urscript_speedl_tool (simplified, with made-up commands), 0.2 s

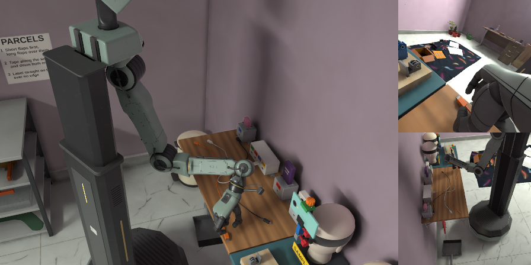R 145 1212 953, 14 97 -22, -81 -2 -59, 20, tips 22 29 129, 22 84 131, 8 52 89, -13 48 80. Base. Camera 1244, 1 60 80, 100 -2 0

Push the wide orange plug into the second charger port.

speedl(in_tool([0.008, -0.004, 0.006, 0.00, 0.00, 0.00]), a=5)
rq_move(209)
set_thumb([0.000, 0.000, 0.000])
set_index([0.000, 0.000, 0.000])
set_middle([0.000, 0.000, 0.000])
set_ring([0.000, 0.000, 0.000])
set_base([0.000, 0.000, 0.00])
